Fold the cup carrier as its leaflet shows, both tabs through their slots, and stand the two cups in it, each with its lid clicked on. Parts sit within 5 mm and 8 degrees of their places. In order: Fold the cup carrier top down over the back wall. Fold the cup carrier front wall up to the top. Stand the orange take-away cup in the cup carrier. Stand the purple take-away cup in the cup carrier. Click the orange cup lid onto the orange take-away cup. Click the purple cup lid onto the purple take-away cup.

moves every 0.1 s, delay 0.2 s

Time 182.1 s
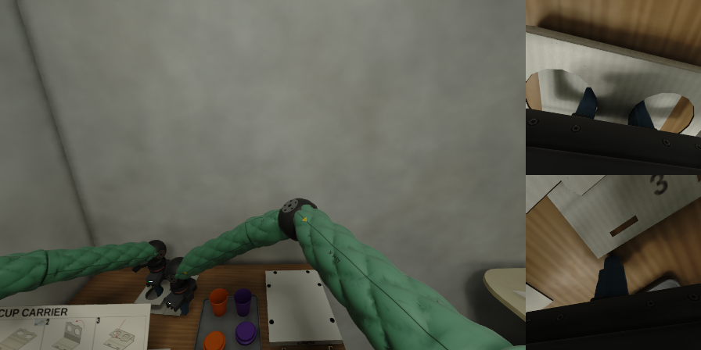C519 R426696395500600500542500591000e531572368 L393696420500600500508500600035e350580315

hold
R497500500
R494500500
hold
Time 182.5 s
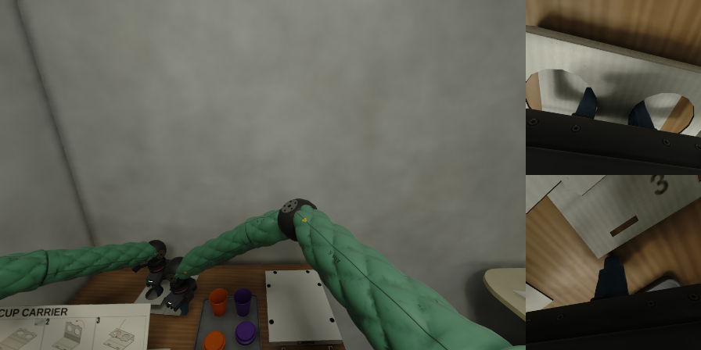C519 R426696395500600500542500591000e530573368 L392696420500600500508500600035e350580315

hold
R499497500
R498494500
R497490500
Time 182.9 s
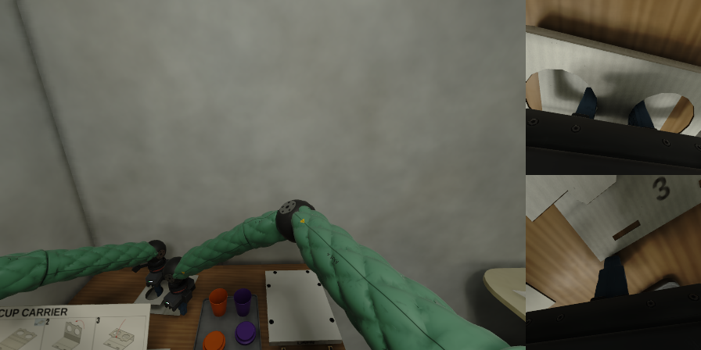C519 R424696395500600500542500591000e529573367 L392696420500600500508500600035e350580315

R497486500502500503500
R495485500504500509500
R494484500506501514500
R493487501508501517500
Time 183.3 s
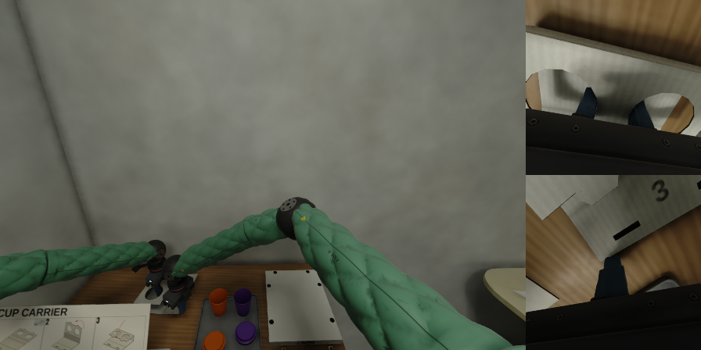C519 R424693395499600501541500591000e529571367 L392696420500600500509500600035e350580315

R494490501508500518500
R492492499508499518500
R490492500508500519500
R487492500508500519500
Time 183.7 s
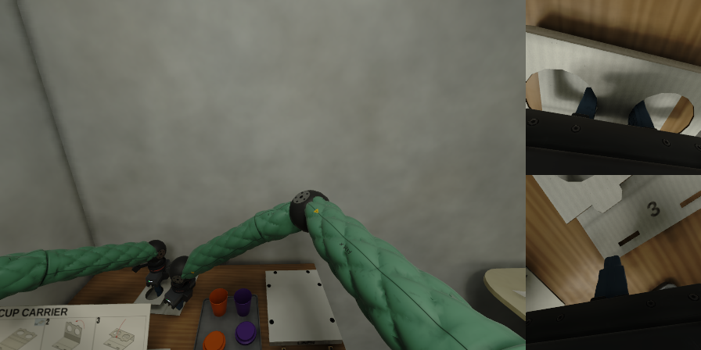C519 R420689396476596511542500591000e538567370 L392696420500600500508500600035e350579315

R488494500508500517500e509514501
R491496498505500511500e502513500
hold
R501498499
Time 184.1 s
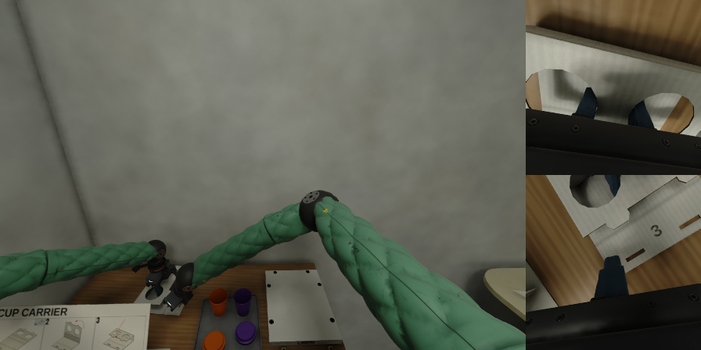C519 R415686396453586522542499591000e545567371 L392695419500600500508500600035e350579315

hold
R503498499500500499500
R511499498497500493500
R519500498494500487500
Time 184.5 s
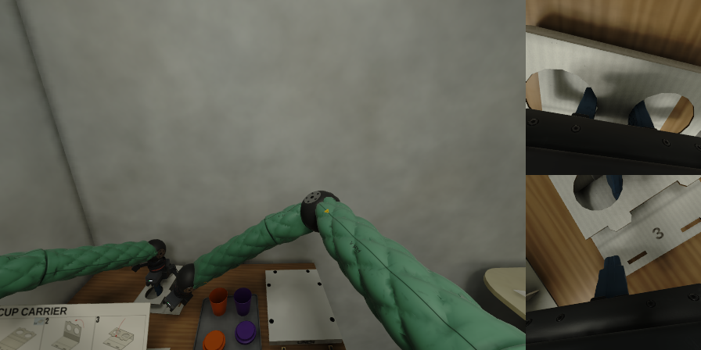C519 R415686396452585522542500591000e546568371 L392695419500600500508500600035e349579315

R522502498492500483500
R522506497492500482500
R519510496492500482500
R515513498492500482500
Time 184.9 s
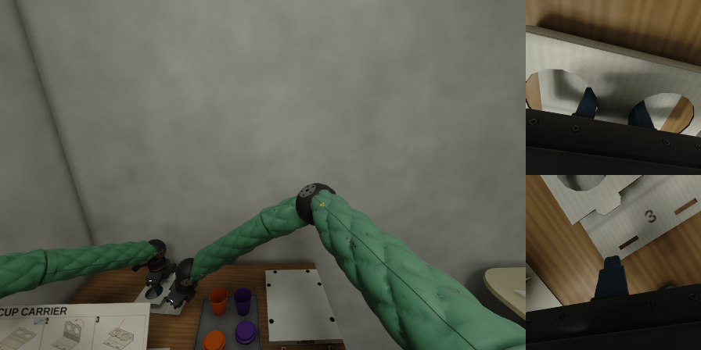C519 R421687396468594515542500591000e542562371 L392695420500600500508500600035e349579315

R508514498492500482500
R503514498492500483500
R500510498495500489500e478533493
R499507499498500495500e490530495
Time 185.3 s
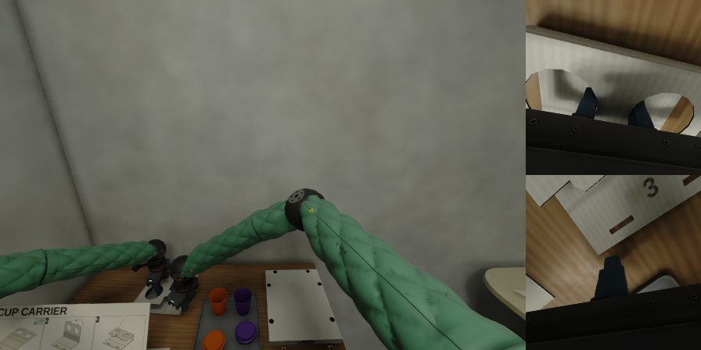C519 R426693395492600503542500591000e535566369 L392695419500600500508500600035e349579315

R499504500e494522496
R497501500e491515496
R495500499e490513496
R494500499
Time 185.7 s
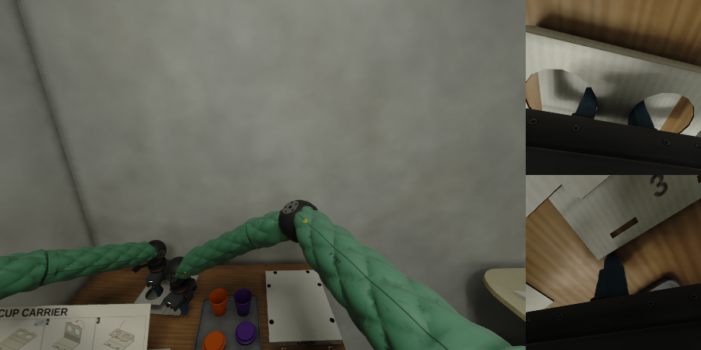C519 R425697395500600500542500591000e531574368 L392696419500600500508500600035e350580315

R495500500
R497500500500500500500
hold
hold
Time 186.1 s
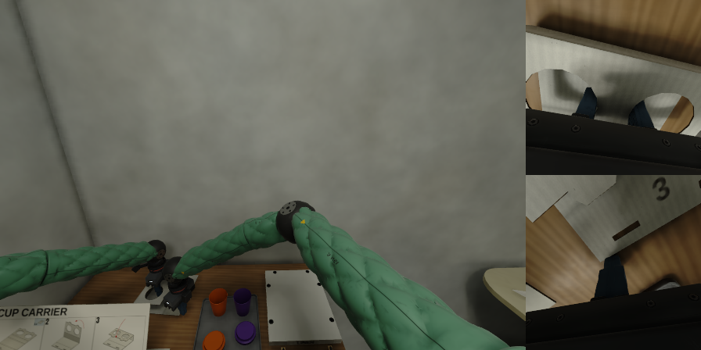C519 R424696395501600500542500591000e529574368 L392695420500600500509500600035e349580315

R498498500
R497495500
R496490500501500502500
R496487500502500504500
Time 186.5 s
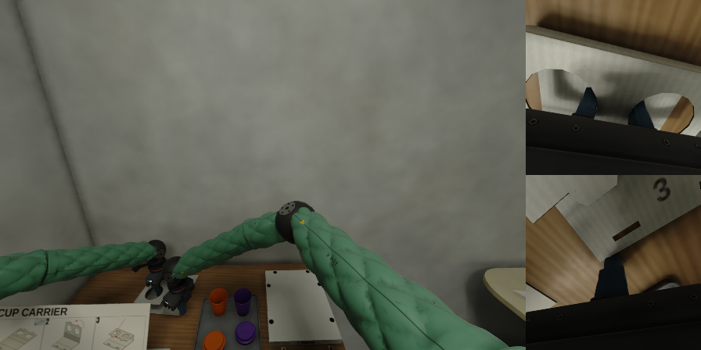C519 R424696395501600499542500591000e528574367 L392695420500600500509500600035e350580315

R495485501504500509500
R494485501506500514500
R493487501508501518500
R492490500509501519500
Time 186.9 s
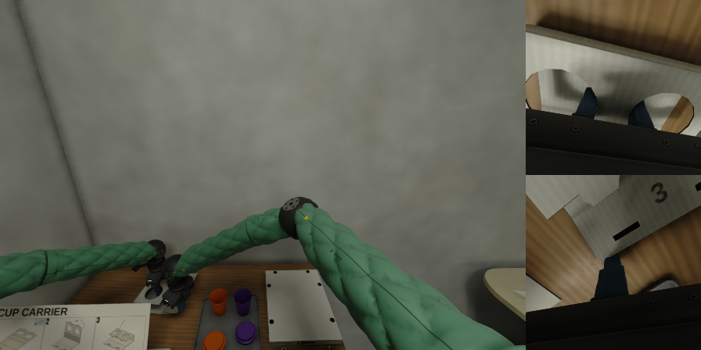C519 R423692395494600503541500591000e531571368 L392695420500600500509500600035e350579315

R492492500509500519500
R491491500508500519500
R489492500508500518500
R488494499507500517500
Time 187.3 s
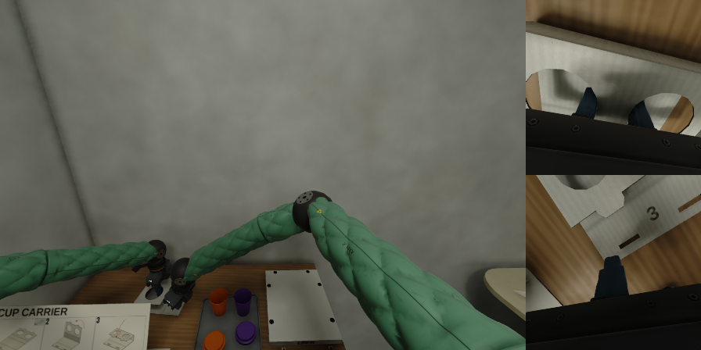C519 R419688396470594515542499591000e540568370 L392695419500600500509500600035e350579315

R491496498505499512500
hold
hold
hold
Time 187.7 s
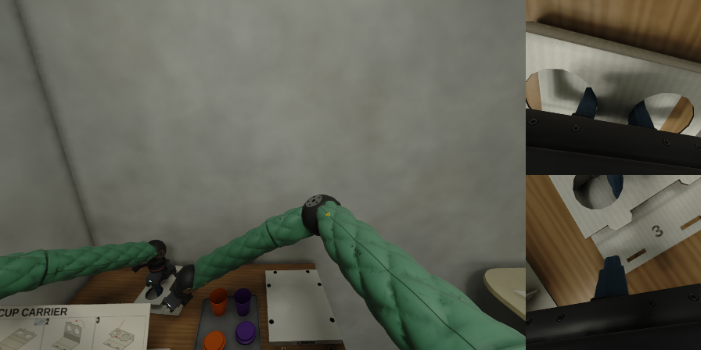C519 R414687396452585522542500591000e547571371 L392695419500600500508500600035e350579315

R509499498497501493500 L501500498
R518499497494501486500 L501498498
R521500497492500482500e478484497 L500498498
R522505497491500482500 L499498499
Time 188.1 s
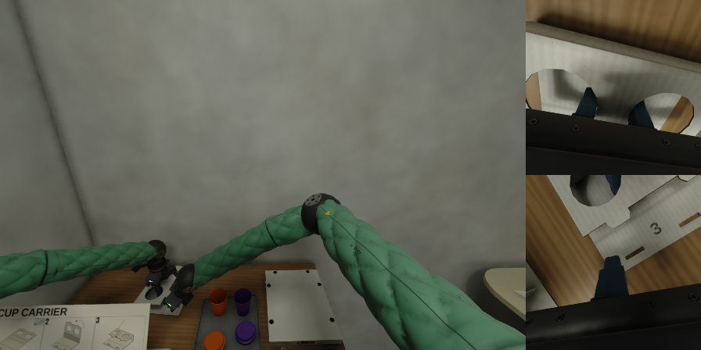C519 R416687396457588520542500591000e546570371 L392695419500600500508500600035e349579315

R519509497491500481500 L499498499
R516512497492500482500 L499498499
R509514497492500482500 L500500499
R504514498492500483500 L500501499
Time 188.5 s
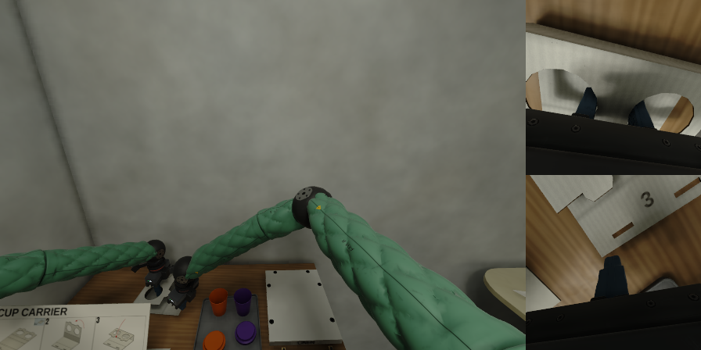C519 R424690395481598509542500591000e540564370 L392695419501600500508500600035e349579315

R499510499495500489500
R499508499
hold
hold
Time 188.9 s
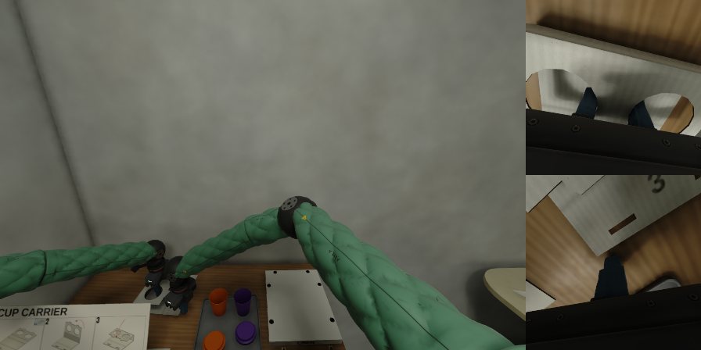C519 R425695395500600500542500591000e530571368 L392695419500600500508500600035e350579315

R499500500499500498500
R496500500499500497500e487521495 L501501499
R494500500499500497500e489523494
R495501499e493523495
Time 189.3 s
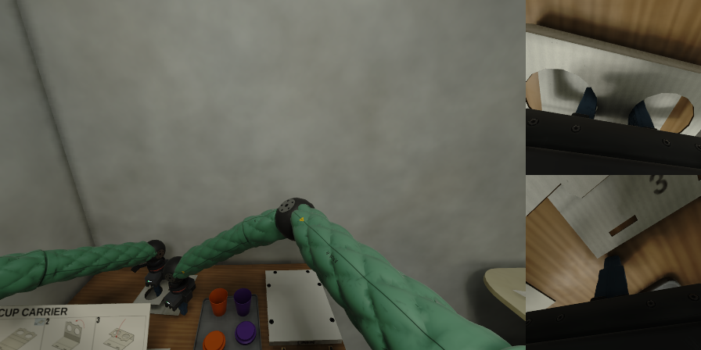C519 R424696395502600499542500591000e528572367 L391695420500600500508500600035e349580315

R496501499e494519496
hold
R499499499501500501500
R499496499501500502500
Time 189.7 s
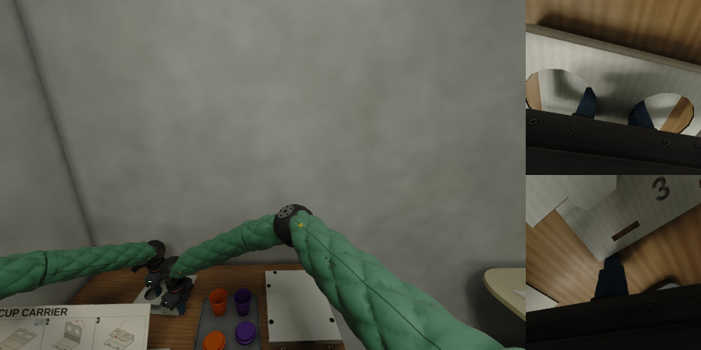C519 R423696396504600498542500591000e527576367 L391695420500600500508500600035e349580315

R499493499501500503500
R499489499501500504500
hold
hold
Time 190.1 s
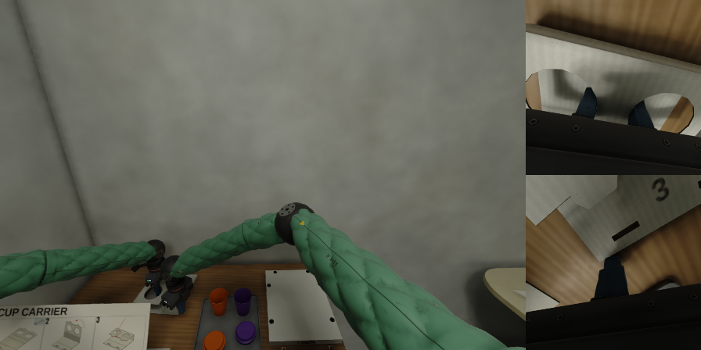C519 R423695395502600499542500591000e528575367 L392695420500600500509500600035e349579315

R500497499
hold
R500496499
R500494499501500501500
R499491499501500503500
R497489500502500506500
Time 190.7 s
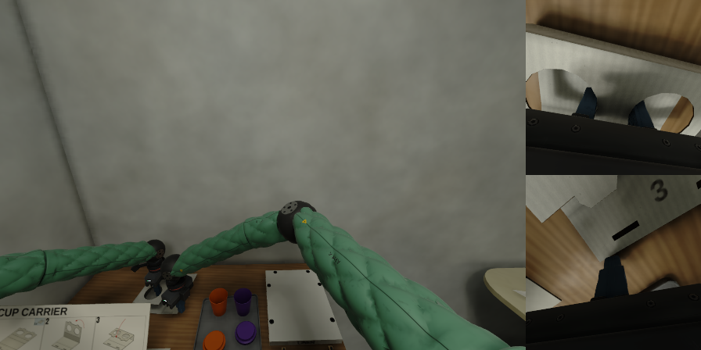C519 R423693395500600500542500591000e530574367 L391695419500600500509500600035e349579315

R496488500504500508500
R496488500505500511500
R495489500506500513500
R494490500506500514500
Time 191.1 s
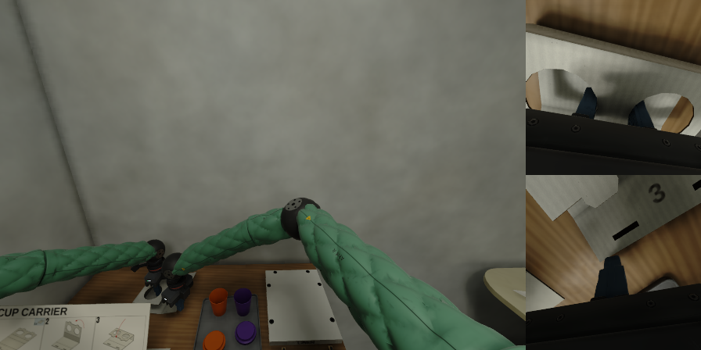C519 R422690395494600503542500591000e533571368 L391695419500600500509500600035e349579315

R492489500507500515500
R492490500507500515500
R492491500506500514500e511504501
R495495499504500509500
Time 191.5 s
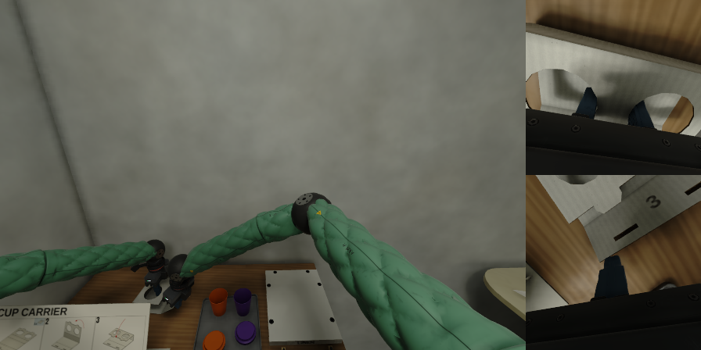C519 R419687396476596512542500591000e540569370 L391695420500600500509500600035e349579315

hold
R500499498500500501500
hold
R500499499500500502500
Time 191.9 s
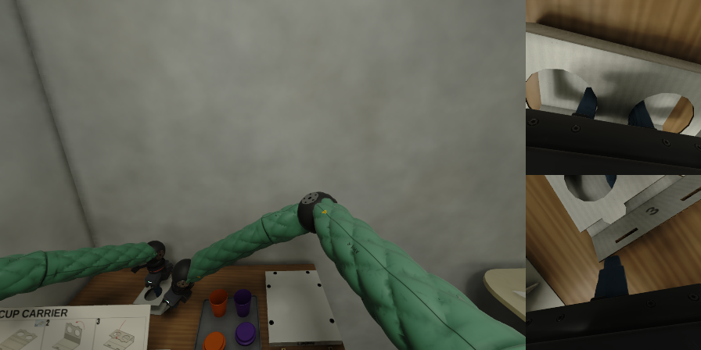C519 R416686396464592518542499591000e544569371 L391696420500600500509500600035e349580315

R494501499503500507500
R488502500506500514500
R486501499508500517500
R487498499508500517500
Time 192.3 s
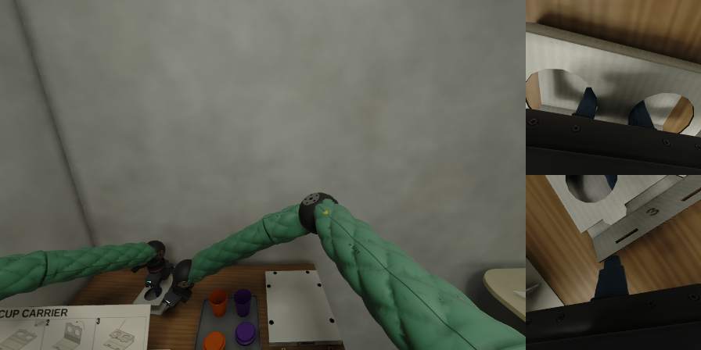C519 R415686396460590519542500591000e545570371 L391696420500600500509500600035e349580315

R487495499506500513500
R488494500503500508500
R488494499
R489495499501500502500
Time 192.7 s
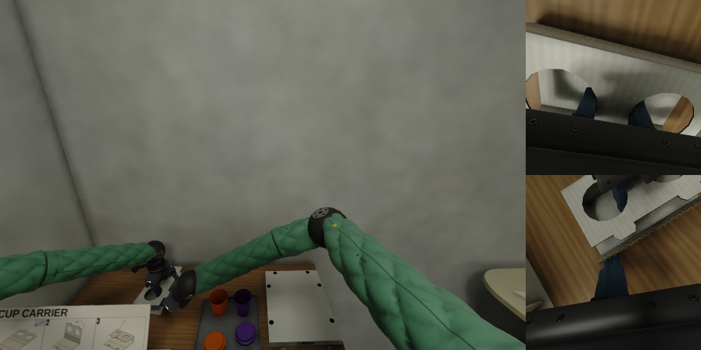C519 R410686396442577527542500591000e552582370 L391696419500600500509500600035e349580315

R491496498
R496497498
R511494496499499500500
R526489494499499499500
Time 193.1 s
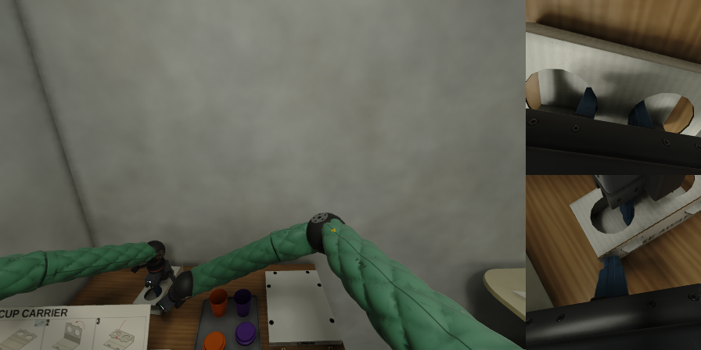C519 R405685397440574529543500590000e551585370 L391696419500600500509500600035e349580315

R531482492499500498500
R527480490498500497500
R524476490498500496500e506468504 L502499498
R521479491498500496500 L501498498
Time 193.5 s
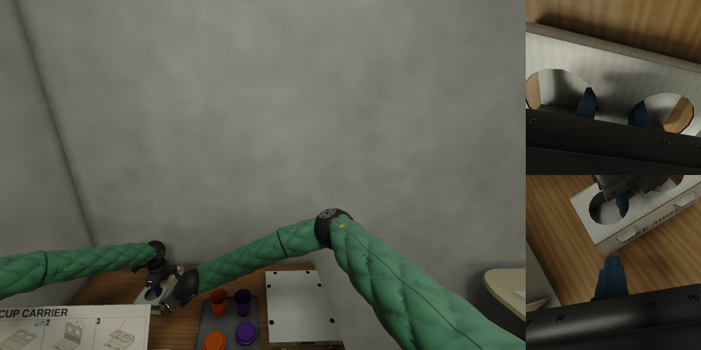C519 R412681395441575528542500591000e558581371 L391696419500600500509500600035e349580315

R513485494
R507493497
hold
hold
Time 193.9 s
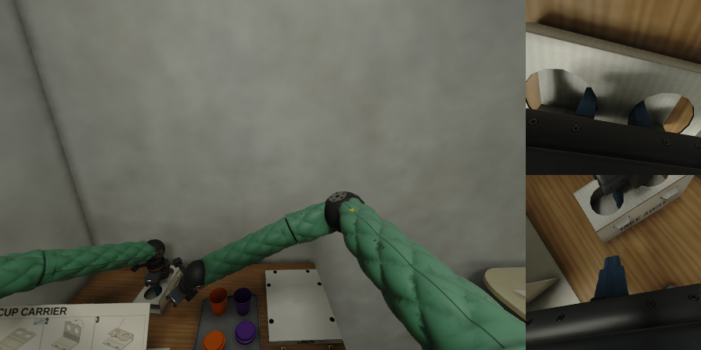C519 R420672392444579526542500591000e563569372 L391695419500600500508500600035e349579314

L501498499500500500520
hold
hold
hold
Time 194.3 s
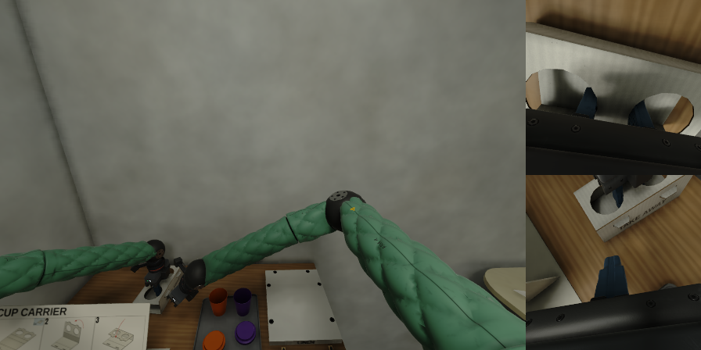C519 R420672392444579526542500591000e563568372 L391695419500600500508500600043e349579314

R502499498 L501497499
R507496497 L501491499
R514493496 L501482499
R527487493500501500500 L500468499e502489504
R539484489500502500500 L501455499
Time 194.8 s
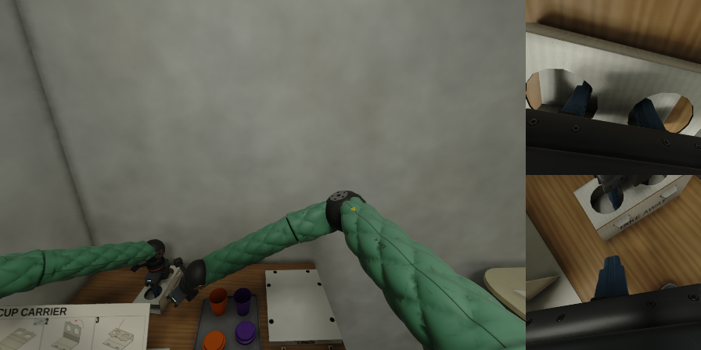C519 R421671391444579526542500591000e564568372 L392694419500600500508500600055e349579314

R548480488500502500500 L503445499
R552480487500502500500 L508446496500501500534e499481501
R553479487500502500500 L523455492500505500500
R553482487500502500500 L540469487500510500500
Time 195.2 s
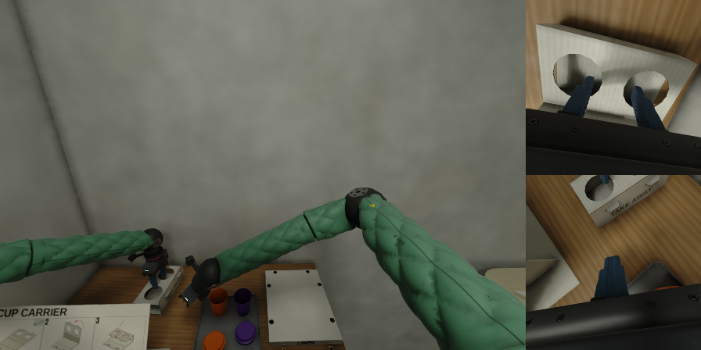C519 R435666388445579527544500590000e579565371 L392679419500600500508500600055e345571311

R554487487500502500500 L550486483499513500500
R555490487500502500500 L553494483499514500500e517501518
R557493487500502500500e547493483 L557497482500515500500e521500520
R556495486499502500500 L557496482500514500500e521501521
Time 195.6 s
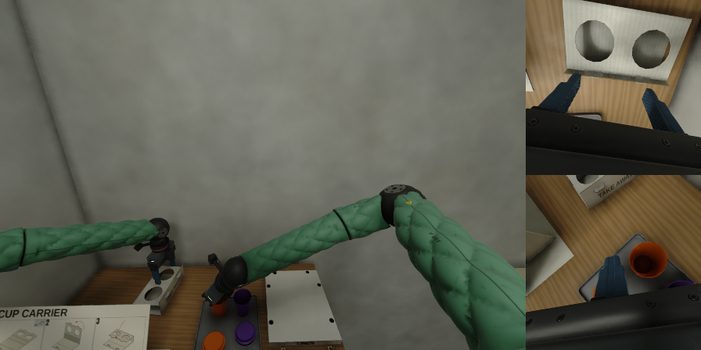C519 R456660383445578529547500588000e600562367 L404666415500600500520500598089e344565312

R556495486500502500500 L556496482500514500500e522503521
R557497485500503499500 L556497481500514500500e523504522
R556496486 L556497482500514500500e524504522
R556496486499502500500 L556497482500514500500e526505523
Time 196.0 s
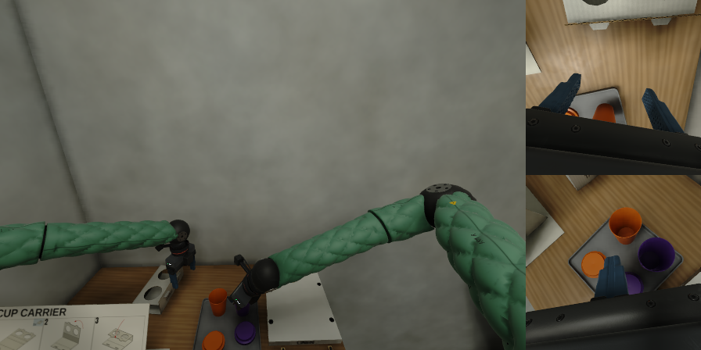C519 R479657377446578531550500587000e622558358 L427665407500600500539500592089e350562317

R555497486499502500500e552507464 L552498483500513500500e527505523
R554497487500502500500e552512460 L545498485499511500500
R555498487500502500500e548506458 L533498489499508500500
R554497486500503500500 L521498492500505499500
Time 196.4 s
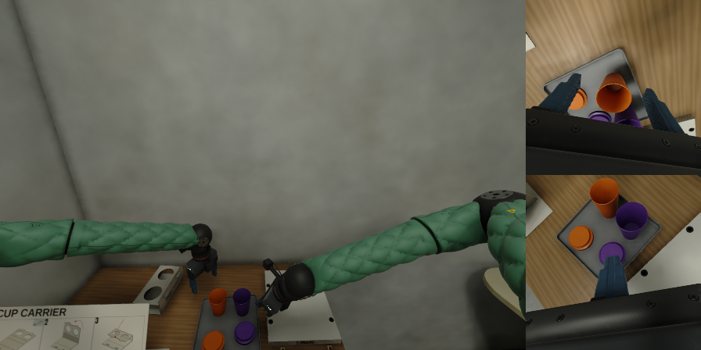C519 R502655372447579532552500585000e644558344 L449664400500600500557500582089e358561325

R550497486e542504455 L509499495500503499500
R544496488500502499500e538509456
R534497491
R521499494500501500500
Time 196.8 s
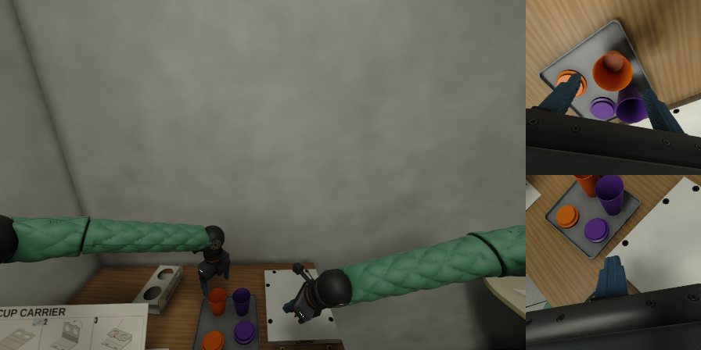C519 R523654367448578534555500583000e664561324 L458664397500600500564500577089e362561329

R508499497
hold
R499499499
hold
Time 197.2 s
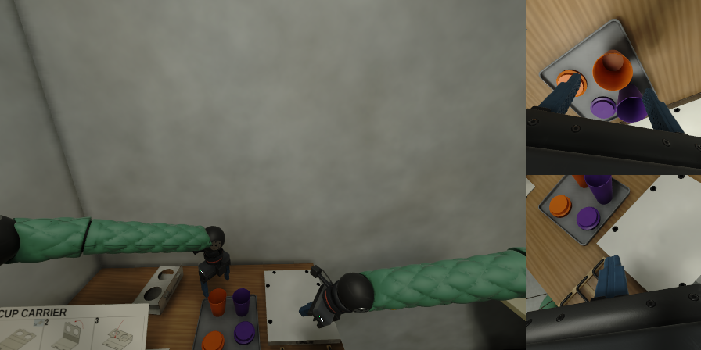C519 R534654365449578535556500583000e673563313 L458664398500600500564500577089e362562329

hold
hold
R498498498 L499498498
R497498498 L498498498
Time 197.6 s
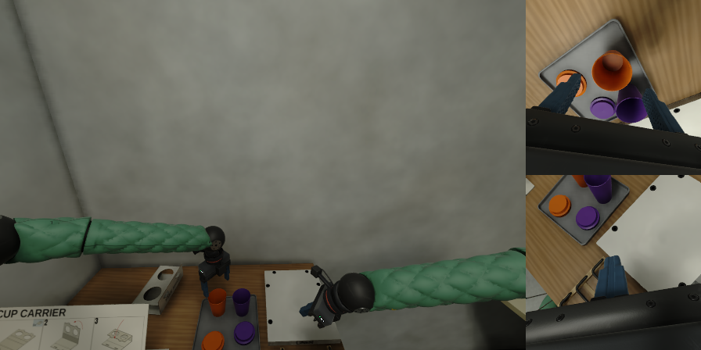C519 R534655365449579535556500583000e674563312 L459664398500600500564500577089e362562329

hold
R498499499
hold
hold
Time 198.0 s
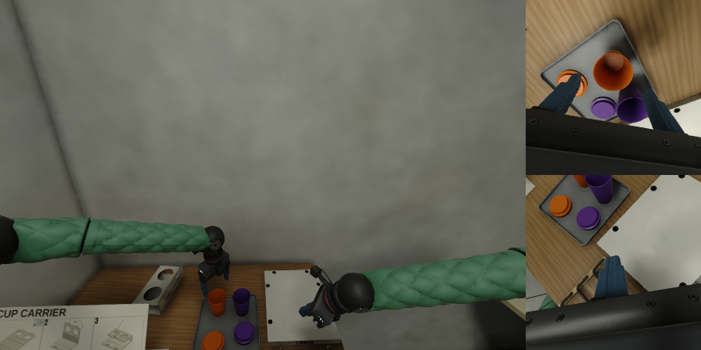C519 R533654365449579535556500583000e673563313 L458664397500600500564500577089e362562329

L499505499
L499512499
L499522498
L499528499
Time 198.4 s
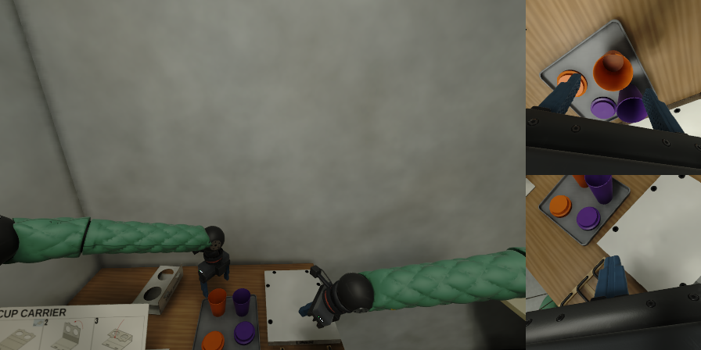C519 R533654365449579535556500583000e673563313 L458665397500600500564500577089e362562329

L499527499
L499520499
L499512499501500500500e508509505
L499509498
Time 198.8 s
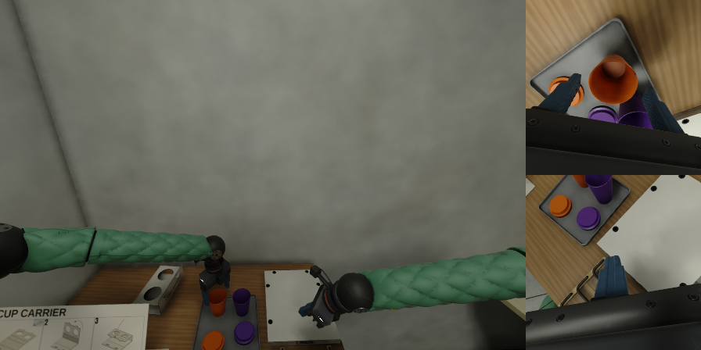C519 R533654365449579535556500583000e673563313 L458675397500600499564501577089e364569330

L499504499
hold
hold
hold
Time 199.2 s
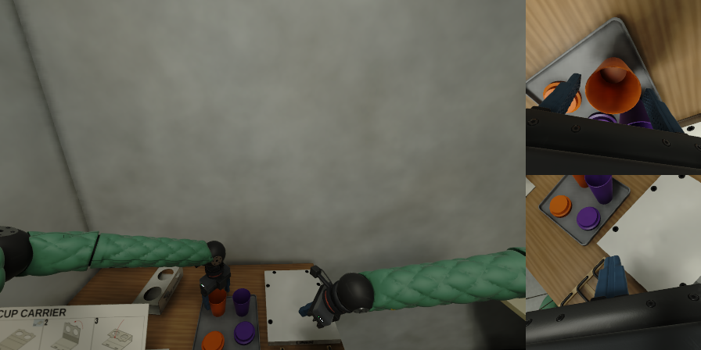C519 R533654365449579535556500583000e673563313 L458680397500600500564500577089e364571330

hold
hold
L500499499
hold
hold
hold
L499499499500500500470
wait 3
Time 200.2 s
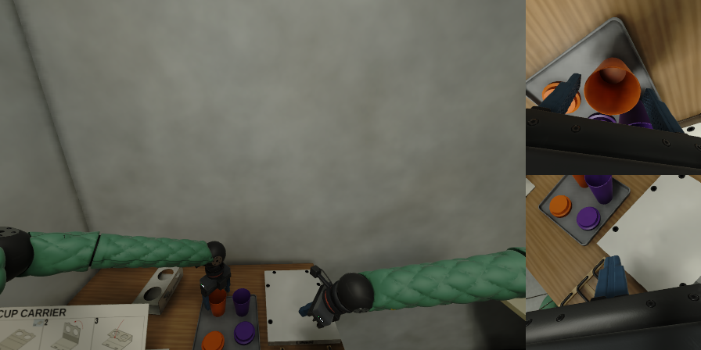C519 R533654365449579535556500583000e673563313 L458680398500600500564500577089e365571330

hold
hold
L500495499
L500490499
L499481499
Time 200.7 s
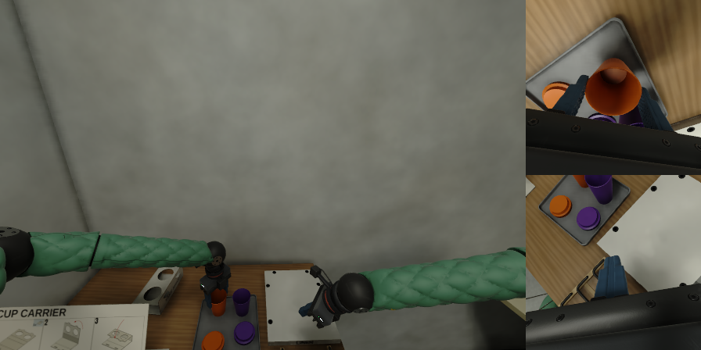C519 R533654365449579535556500583000e673563313 L458680398500600500564500577069e365571330

L499471498
L496460499e496481498
L491452501e494476496
L480457503e488480491
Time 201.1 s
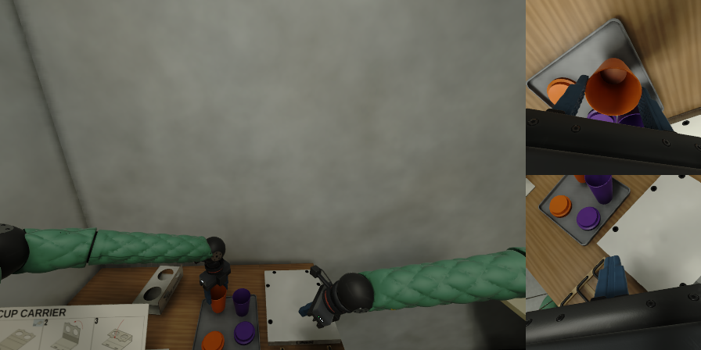C519 R533654365449579535556500583000e673563313 L458674397500600500564500577069e363568330

L465468506e482489486
L452485507e479498483
L446494509e480500483
L446499509
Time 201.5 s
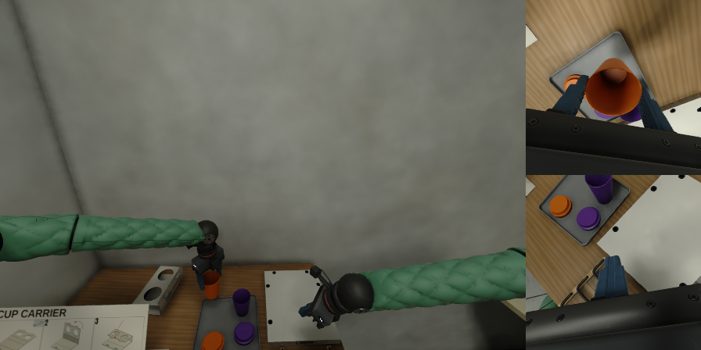C519 R533655365449579535556500583000e673563313 L450658399500600500564500577069e356559325

L446500510
L446500510e485506486
L447500509e487505487
L445500509e487503486
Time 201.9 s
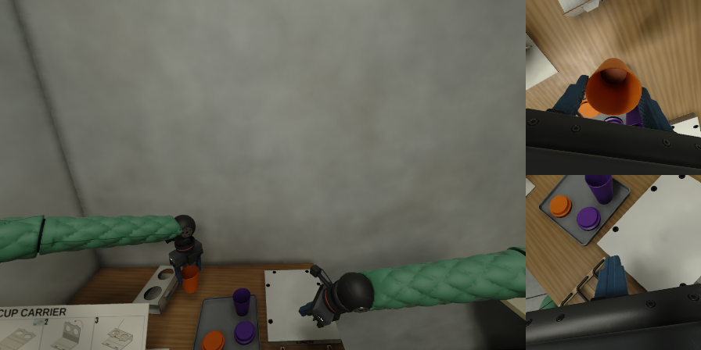C519 R533654365449579535556500583000e674563313 L429656404500600500564500577069e347558316

L446502508e489506488
L449499509
L456499508
L466500505
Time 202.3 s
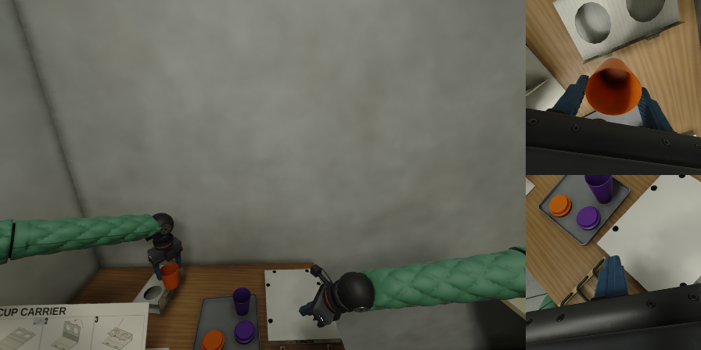C519 R534654365449579535556500583000e674563312 L407656408500600500564500577069e340558308

L477499503
L488499501
L495499500
hold
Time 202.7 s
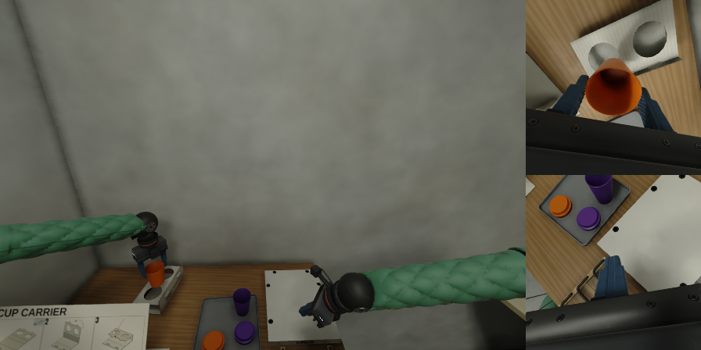C519 R534654365449579535556500583000e674563313 L393657411500600500564500577069e337560304

hold
L497502496
L494508493
L492519490e502509502
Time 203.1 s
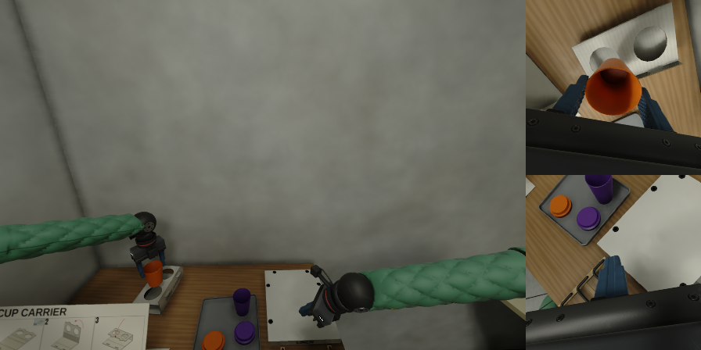C519 R534654365449579535556500583000e674563313 L392657411500600500564500577069e336560304

L492528489e503513504
L494534492e505518506
L498535496e509521511
L500530499
